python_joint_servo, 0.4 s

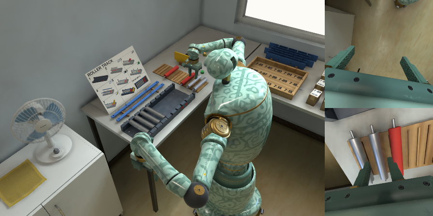R joints 109 91 -102 121 -126 104 -73, 384 -439 879, 0 -1 -100, 94 -34 0, 40. L joints 127 95 -101 123 -130 128 -121, 362 443 968, 1 -1 -100, -97 25 -1, 110. Torso joints 237. Base. Camera 5 1026 1998, 29 -67 -69, -93 -35 -5
right.servo_j([1.904, 1.590, -1.778, 2.107, -2.196, 1.814, -1.277])
right.gripper.move(0.040)
left.servo_j([2.217, 1.659, -1.758, 2.150, -2.261, 2.227, -2.112])
left.gripper.move(0.110)
torso.move(0.237)
base.move(0.000, 0.000, 0.000)

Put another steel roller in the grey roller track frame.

right.servo_j([1.862, 1.579, -1.804, 2.096, -2.192, 1.733, -1.235])
